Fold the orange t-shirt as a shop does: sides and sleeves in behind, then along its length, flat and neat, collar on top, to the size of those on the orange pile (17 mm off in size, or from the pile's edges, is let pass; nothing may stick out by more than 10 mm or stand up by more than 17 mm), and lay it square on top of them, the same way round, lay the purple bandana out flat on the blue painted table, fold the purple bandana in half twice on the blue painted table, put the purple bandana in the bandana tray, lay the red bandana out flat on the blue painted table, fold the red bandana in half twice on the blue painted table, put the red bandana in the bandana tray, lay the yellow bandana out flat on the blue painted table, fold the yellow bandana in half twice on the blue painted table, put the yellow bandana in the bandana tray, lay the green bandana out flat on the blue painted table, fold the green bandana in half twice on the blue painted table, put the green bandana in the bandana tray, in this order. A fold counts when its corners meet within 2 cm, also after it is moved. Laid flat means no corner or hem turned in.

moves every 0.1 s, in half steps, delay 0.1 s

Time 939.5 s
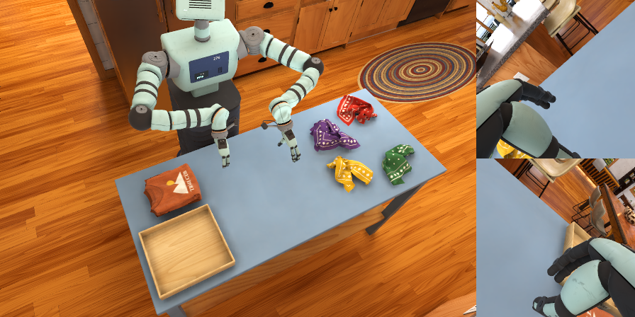C556 R489781436500600500518500402030t513518605i517561605m504561605e410721439 L555779447500600500439500579081t513511603i518411604m504410605e579732526

B500572500
B500571500
B500571500
B500569500
B500567500
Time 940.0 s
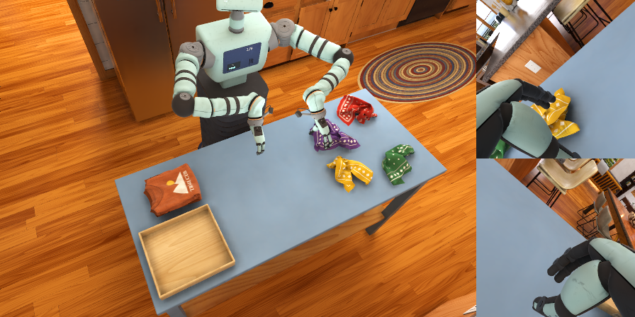C556 R525781453500600500518500402030t513518605i517561605m504561605e446721456 L591779464500600500439500579081t513511603i518411604m504410605e616732544

B500565500
B500562500
B500559500
B500556500
B500552500
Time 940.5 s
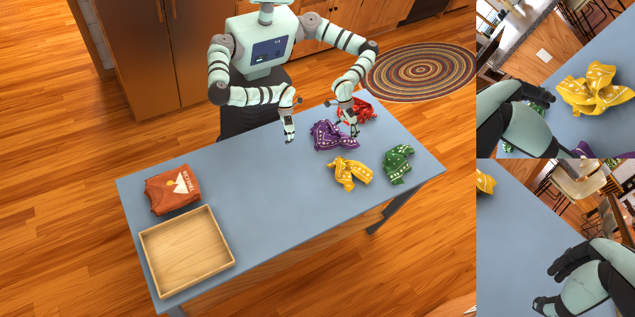C556 R557781469500600500518500402030t513518605i517561605m504561605e478721472 L623779479500600500439500579081t513511603i518411604m504410605e648732559

B500547500
B500543500
B500539500
B500534500
B500529500
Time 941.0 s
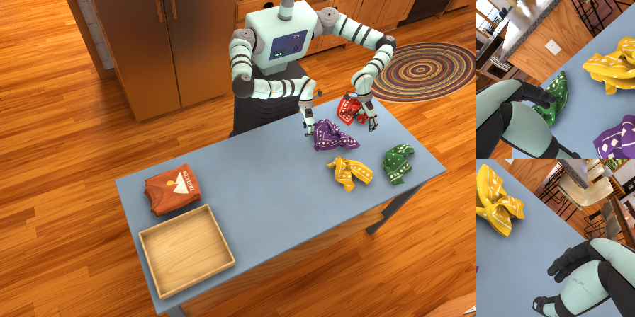C556 R579781479500600500518500402030t513518605i517561605m504561605e501721483 L645779490500600500439500579081t513511603i518411604m504410605e671732570

B500524500
B500518500
B500512500
B500507500
hold
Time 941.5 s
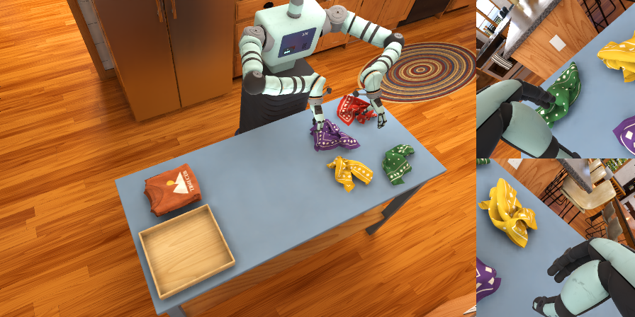C556 R588781484499600500518500402030t513518605i517561605m504561605e512721488 L655779494500600500439500579081t513511603i518411604m504410605e682732575

hold
hold
hold
hold
R502500504 Lt500499500i500504501m500502500
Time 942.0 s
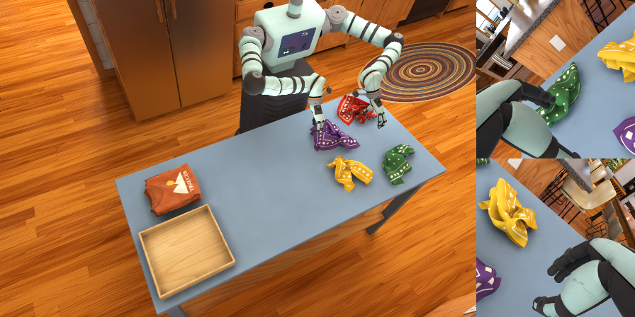C556 R588781484500600500518500402030t513518605i517561605m504561605e513721488 L654779494500600500439500579081t513511603i518411604m504410605e682732576

R504504501500502500500 L498498502t499493501i500510501m500508500
R506512501 L498500502500498500500t499489501i500515501m500512500
R508518503500502500500 Lt500485501i500513500m500512500
R510522503500504500500 L498500500500498500500t500487500i500511500m500512500
R512526502498506500500 L496502500500498500500t500488500i500512500m500512500
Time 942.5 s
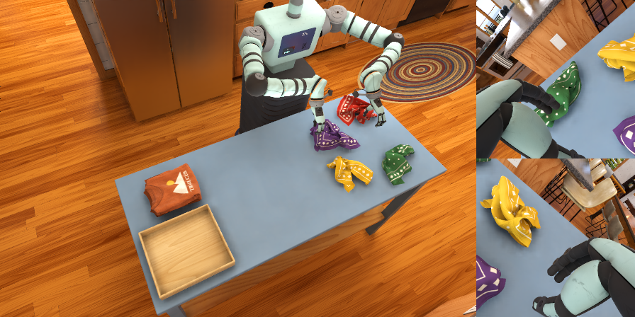C556 R590785484499600501517501401030t513518605i517561605m504561605e515723488 L655780494500600500438500579061t513498605i518426605m504422605e682732575

R514530502498506498500 L498504502500496500500t500488500i500512500m500512500
R514534502500504498500 L498504502t500489500i500505500m500512500
R514534502500504500500 L498504502500496500500t500496500i500504500m500505500
R514534502500504500500 L496504502500496500500t500497500i500502500m500505500
R512534502500504498500 L496504502500496500500t500500499m500501500
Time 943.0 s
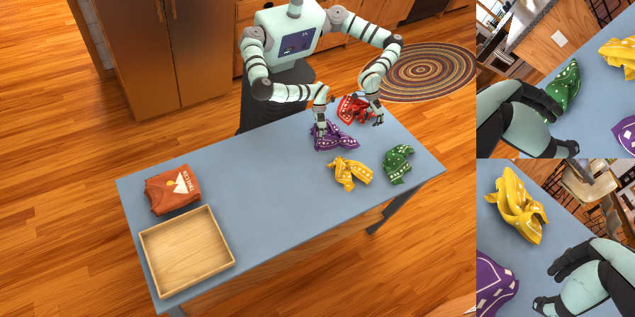C556 R595795484499600500512500401030t513518605i517561605m504561605e522730489 L654782494500600500436499577035t513484605i518438605m504437605e682733575

R510534503500504498500 L496504500498496500500t500492499i500506499m500504499
R506530503 L496504500498496500500t500500499i500501500m500501500
R502526502498502500500 L496504502500496498500t500494499i500504499m500503499
R500524502 L496504502500496500500t500501500i500498500m499500500
R498524502 L498504500500496500500t500501501i500498500
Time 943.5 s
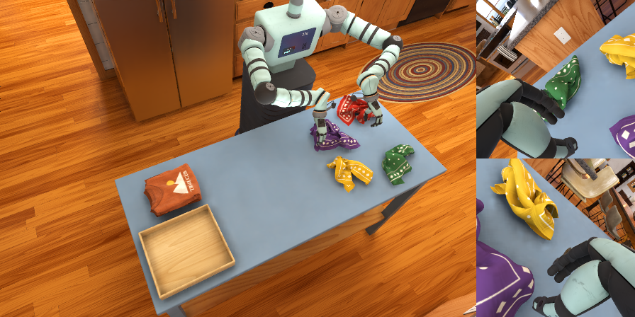C556 R597804484500600500509500400030t513518605i517561605m504561605e526736490 L654784494500600500433500574027t513480603i518442605m504440605e681734574

R498526502 L498504500500496500500
R498526500 L496504502500496500500
R498524500 L496502502500496500500
R498522502 L498502502
R498520502 L498502502500498500500
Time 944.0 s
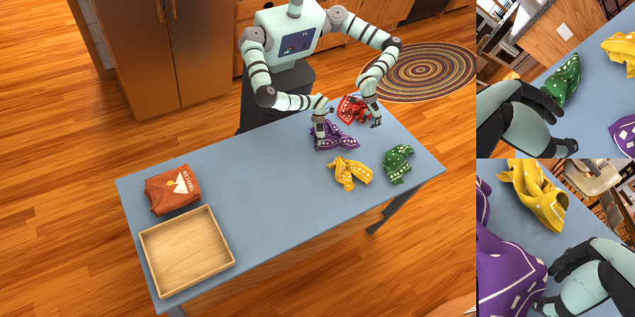C556 R597812484500600500509500400030t513518605i517561605m504561605e526742491 L654786494500600500430500572030t513482605i518440605m503440605e680735573

R498516502
R498510502 L498498500500498500500
R498506502 L498498500
hold
hold
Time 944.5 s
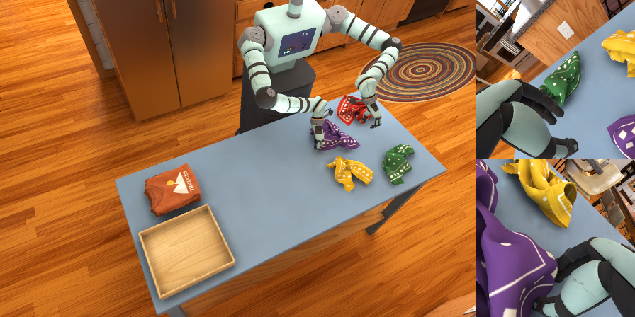C556 R597816484500600500509500400030t513518605i517561605m504561605e527745492 L654786494499600500429500570030t513482605i518440605m503440605e680735572

hold
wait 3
R500490500
R500482500
R498480502
R498486502502500500500
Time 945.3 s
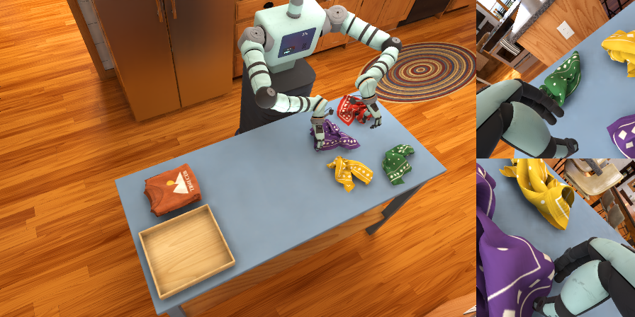C556 R597814484500600500509500400030t513518605i517561605m504561605e527744492 L654786494499600500429500571030t513482605i518440605m503440605e680735572

R502492502
R506496503
R508496503
R506496503
R502500504
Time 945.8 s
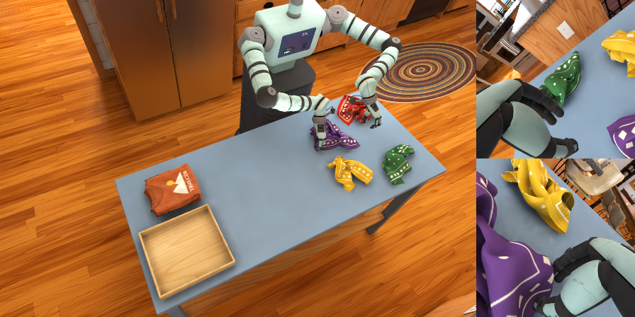C556 R599813484500600501509501400030t513518605i517561605m504561605e528743492 L654786494499600500429500571030t513482605i518440605m503440605e680735572

R500502502
R498504502
R498506502
R498508500
R498510500
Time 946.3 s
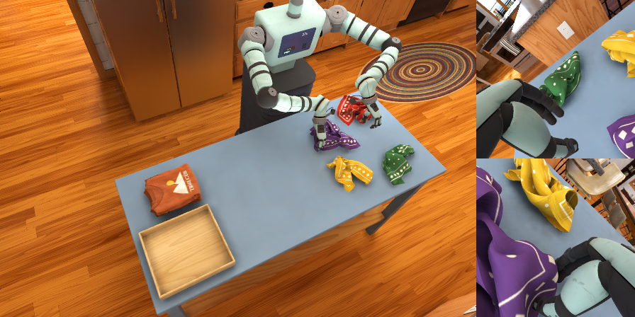C556 R599815484500600501509501400030t513518605i517561605m504561605e529744492 L654786494499600500429500571030t513482605i518440605m503440605e680735572

R498506502
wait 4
Ri501500500
R498500502
hold
R498500502
hold
R498502502m499499500
hold
hold
Ri499500500
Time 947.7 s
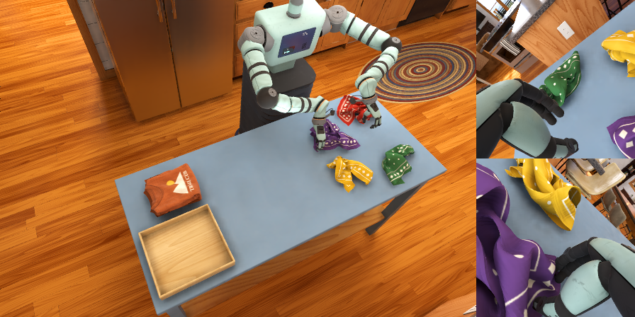C556 R599816484500600500509500400030t513518605i518561605m503560605e529746492 L653786494499600500429500571030t513482605i518440605m503440605e680735572

hold
Rm501500500
hold
Rt500501500
Rt500508499i500496500m500498500
Rt501514497i500492498m500496499
Rt501516496i500490498m500495499
Rt501514496i500490498m500494499
Rt501507498i500494499
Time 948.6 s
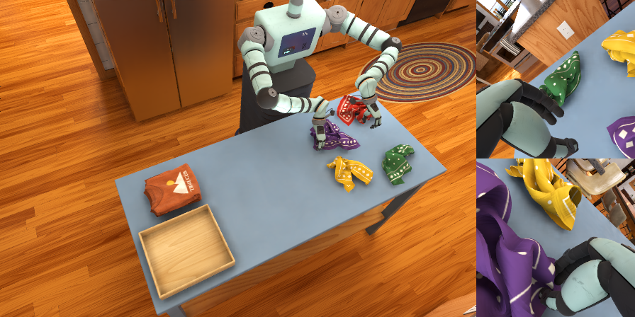C556 R599817484500600500509500400011t513531602i517553604m504556604e529746492 L654786494499600500429500571030t513482605i518440605m503440605e680735572

Rt500502500i500498500
R498500502t500497502i500501501
Rt499496502i500502501m500500501
Rt499495502
R498502500i500503501
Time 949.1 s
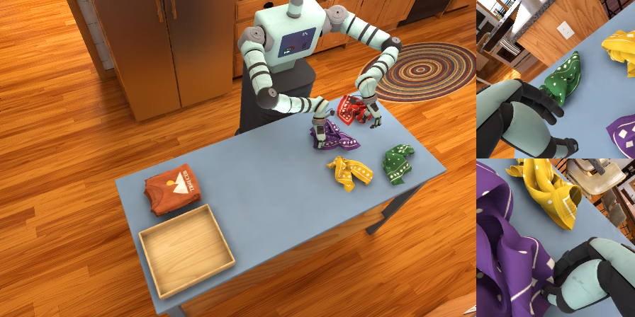C556 R599817484500600500509500400007t513532603i517550604m504553604e529746492 L654786494499600500429500571030t513482605i518440605m503440605e680735572

Rt500496501
R498502502
Rt500496501i500503501m500501501
Ri500504501m500502501
Rt500501501i500501501m500501501
R498500502t501505499i500499500m500499500
Rt501507498i500497499
R498502500t501511496i500494498m500496499
Rt501510496i500494498m500496499
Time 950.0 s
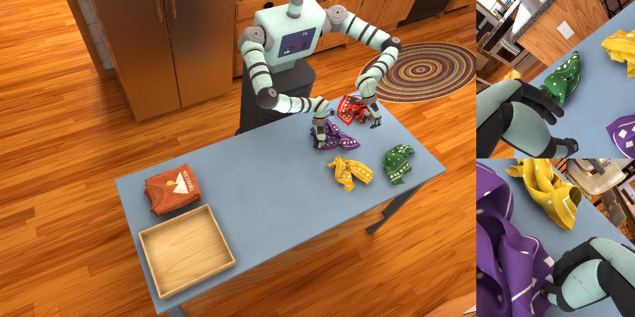C556 R599817484500600500509500400003t514534602i517549604m504552604e529746492 L654786494499600500429500571030t513482605i518440605m503440605e680736572

hold
Ri500495499
hold
R498502502t501508497
Ri500494498m500497499
L498498502
hold
Ri499494498
R498500502
hold
R498502502t501509497
hold
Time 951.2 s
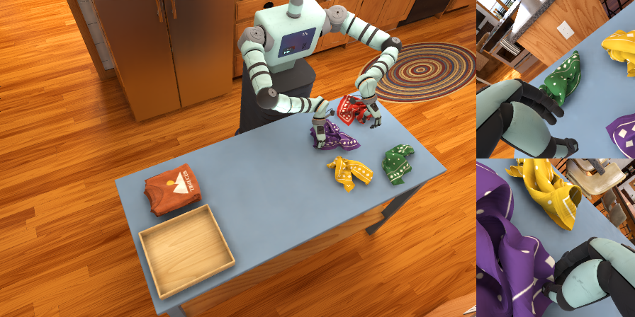C556 R599817484500600500509500400000t513536602i517548604m503549604e529746492 L654787494499600500429500571030t513482605i518440605m503440605e680736572

hold
R498496500i500493498
R496490500
R496480500m500497499
R496474500t501509496
R496474500498498500500m500496499
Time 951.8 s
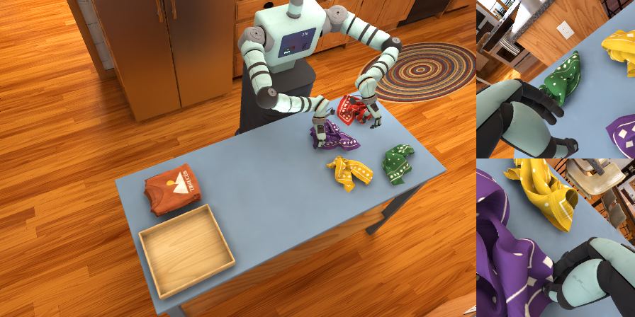C556 R599814484500600501509501400000t513536602i518548604m503549604e528745492 L654787494499600500429500571030t513482605i518440605m503440605e680736572

R494476501
R492480499 L496500500
R489486495t501510496i500492497 L494504499
R485488494500498500500 L494510499500502498500
R481488494500496500500 L492514499500504498500
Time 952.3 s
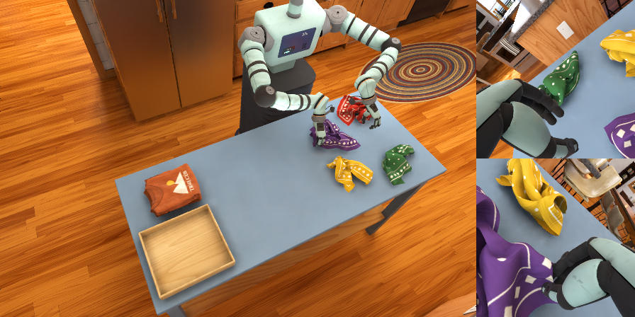C556 R597810483500600500510500401000t514536602i518548604m503548604e526741491 L653788494500600500429500571030t513482605i518440605m503440605e680736572

R477488493500496500500 L490518497500504500500
R477488491500496500500 L488522498500504500500
R474490489500496500500 L488524498500504500500
R474490489500496500500i499492497 L488526498500504500500
R475492491500496500500 L488526498500504500500
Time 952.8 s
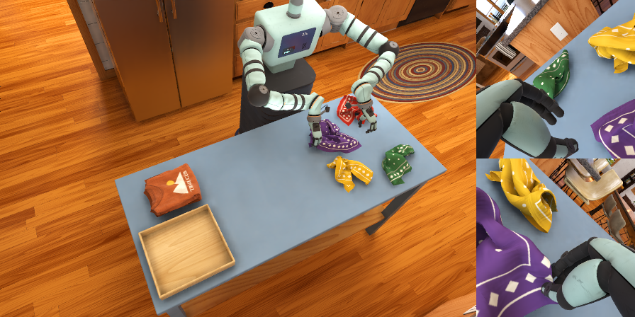C556 R591807480500600500514500401000t514536602i518548604m503548604e519739489 L650794493500600500432500573030t513482605i518440605m503440605e678740571

R477492491500496500500 L488522498498506500500
R479492493500496500500 L490518497
R481494494500496500500 L492516499500502498500
R487496496 L494512499500502500500
R492496497 L496506499500502500500
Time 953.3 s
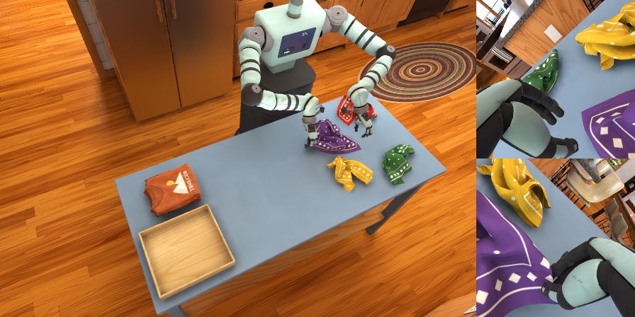C556 R586806478500600500518500402000t514536602i518548604m503548604e511738489 L648801491501600500435500576030t513482605i518440605m503440605e676744570

hold
L498498502
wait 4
L500496502
L500496504
hold
hold
